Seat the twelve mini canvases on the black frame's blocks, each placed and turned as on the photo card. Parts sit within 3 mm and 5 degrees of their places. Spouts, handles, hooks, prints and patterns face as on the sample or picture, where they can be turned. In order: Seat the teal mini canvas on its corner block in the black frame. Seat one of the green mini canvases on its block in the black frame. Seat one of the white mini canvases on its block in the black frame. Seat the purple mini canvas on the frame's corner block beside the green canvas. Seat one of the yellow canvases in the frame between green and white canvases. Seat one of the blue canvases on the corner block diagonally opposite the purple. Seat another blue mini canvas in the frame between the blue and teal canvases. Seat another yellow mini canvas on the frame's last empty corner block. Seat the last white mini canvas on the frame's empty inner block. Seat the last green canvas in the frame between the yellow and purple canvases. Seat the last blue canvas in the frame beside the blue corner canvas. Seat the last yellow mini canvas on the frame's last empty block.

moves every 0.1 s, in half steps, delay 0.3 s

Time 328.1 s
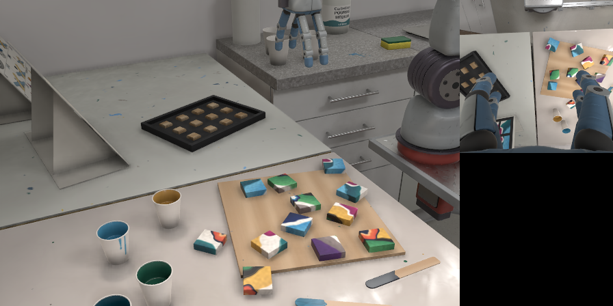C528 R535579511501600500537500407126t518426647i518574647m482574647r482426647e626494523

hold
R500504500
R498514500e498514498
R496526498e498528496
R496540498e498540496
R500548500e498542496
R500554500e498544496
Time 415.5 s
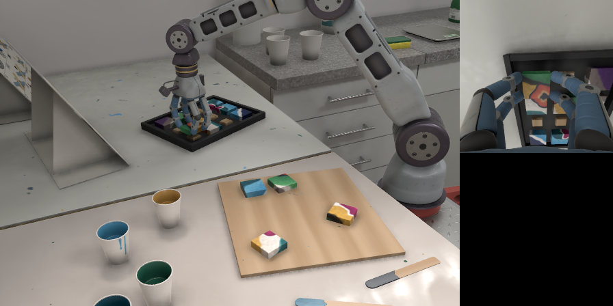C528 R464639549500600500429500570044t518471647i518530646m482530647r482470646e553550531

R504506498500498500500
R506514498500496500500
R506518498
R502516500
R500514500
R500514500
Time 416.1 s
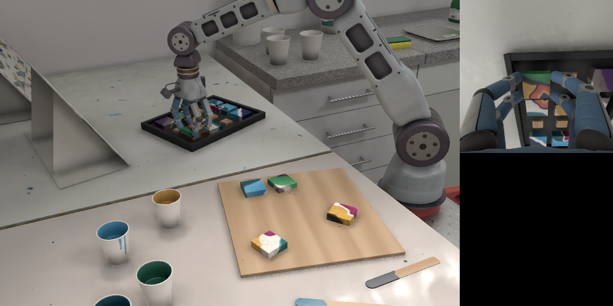C528 R465641548500600500428500569044t518471647i518530646m482530647r482470646e553549531

R500512500
R500510500
R500508500
hold
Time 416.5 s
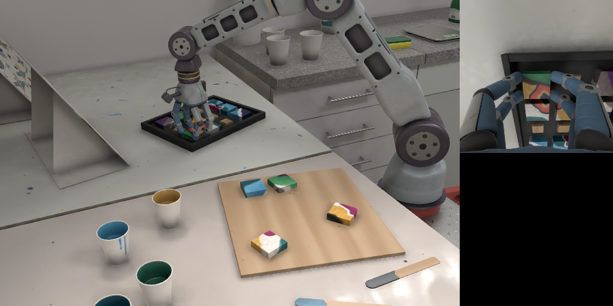C528 R465644548500600500428500569044t518471647i518531646m482530647r482470646e553550531

hold
Rt500502500i500497500m500497500r500502500
R500500500t500501500i500499500m500500501r500501500
Rt500499500i500501500m500501500r500499500
hold
Rt500499500i500501500m500501500r500499500
R500500500t500499500i500501500m500501500r500499500
R500498500t500496500i500503500m500503500r500497500
R500492500r500496500
R502478498t500498500
R504462492t500499500i500499500r500499500
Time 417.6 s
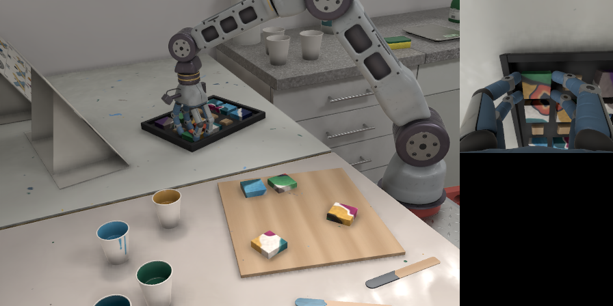C528 R465644548500600500428500569048t518469647i518533646m482533647r482468646e553550531

R515450460i500499500
R528448425500502500500
R539464393
R546484379500504500500
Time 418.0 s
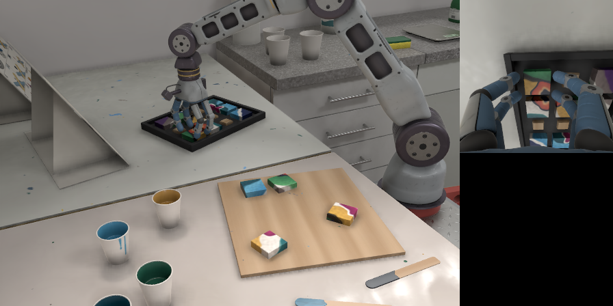C528 R466639547500600500428500569053t518466647i518534646m482535647r482465646e556548530

R550496373
R550498373498504500500
R548500373
R548500373498502498500
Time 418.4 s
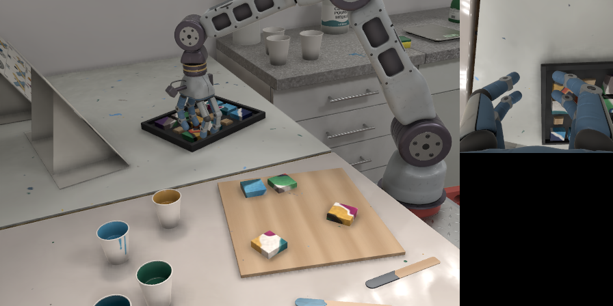C528 R474633525500600501429499571053t518465647i518534646m482535647r482466646e566541520

R548500373500504498500
R550500373
R550500371498502500500
R550500373498502500500
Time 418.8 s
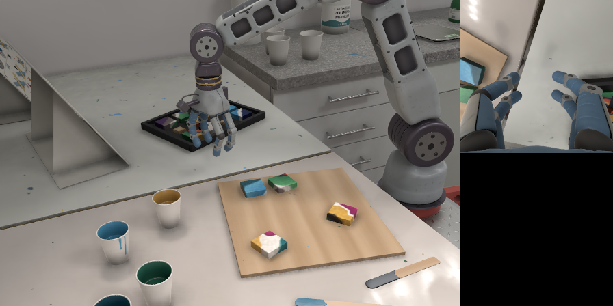C528 R485633499500600500430500572053t518465647i518534646m482535647r482466646e573539512

R548500373498504500500
R548500373
R548500373498504500500
R548500373
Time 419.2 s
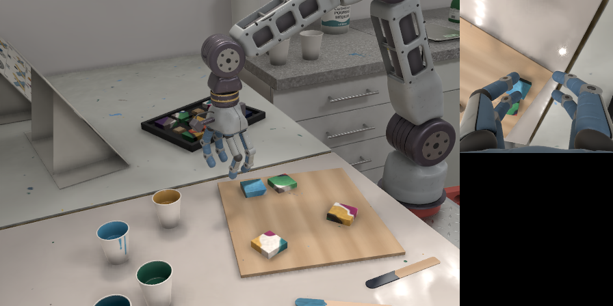C528 R495633472500600501432499573053t518465647i518534646m482535647r482466646e578538504

R550502373498502498500
R548506379498502498500
R539518401
R528524427498502500500
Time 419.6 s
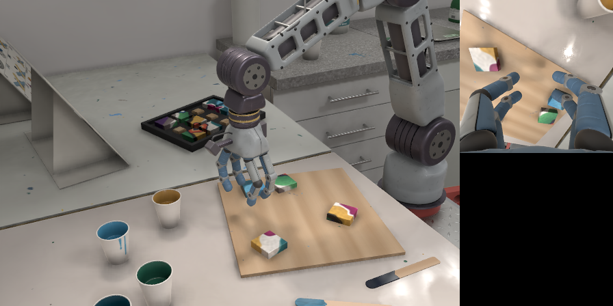C528 R505632446500600501434499575053t518465647i518534646m482535647r482466646e579539495

R515524458
R507516482
hold
hold
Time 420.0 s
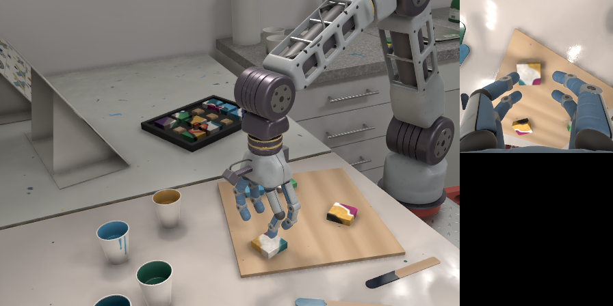C528 R513636427500600500435500576053t518465647i518534646m482535647r482466646e578542487

R498500502
hold
hold
hold
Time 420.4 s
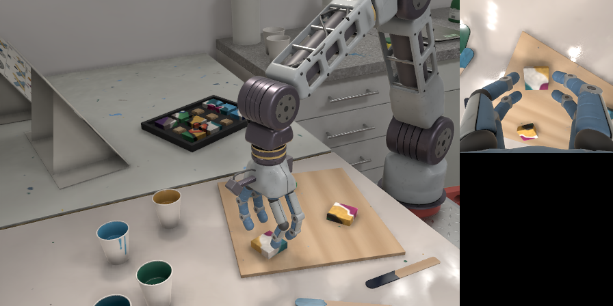C528 R513638426500600500435500576053t518465647i518534646m482535647r482466646e577542487

R500514500t500498499i500503500m500502499r500498500
R500528498t500498499
R500532500t500498500m500502500
R500522500
R500514500
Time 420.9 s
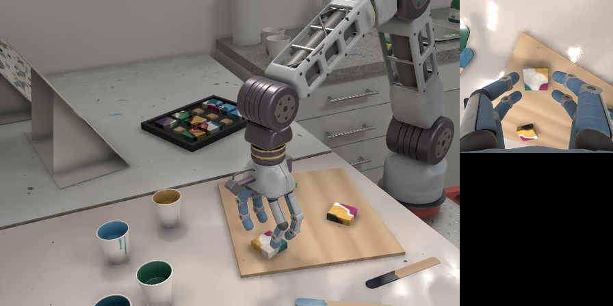C528 R513640426500600500435500576055t518464646i518535646m482536647r482465646e577543486

R500510500
hold
hold
hold
